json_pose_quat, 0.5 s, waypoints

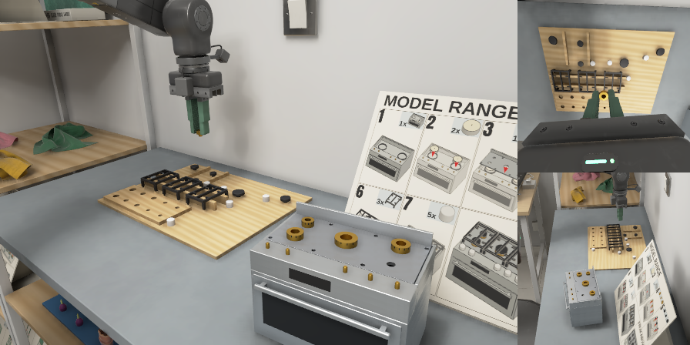R 677 -95 170, 0 0 -100, -5 -100 0, 16. Base. Camera 5 -650 393, 80 49 -36, 51 -86 -4
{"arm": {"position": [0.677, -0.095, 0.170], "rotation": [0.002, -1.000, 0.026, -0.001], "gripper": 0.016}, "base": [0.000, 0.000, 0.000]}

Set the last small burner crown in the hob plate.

{"arm": {"position": [0.580, -0.269, 0.180], "rotation": [0.000, -1.000, 0.026, 0.001], "gripper": 0.009}}
